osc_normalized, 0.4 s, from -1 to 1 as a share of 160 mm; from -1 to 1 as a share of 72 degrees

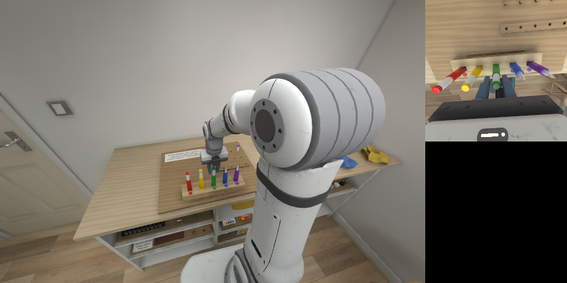R 433 40 170, 1 0 -100, 4 -100 0, 27. Base. Camera 8 133 679, 77 -16 -62, -20 -98 0

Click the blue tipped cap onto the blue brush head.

[0.174, -0.041, 0.208, 0.000, -0.001, -0.007, 0.46, 0.000, 0.000, 0.000]
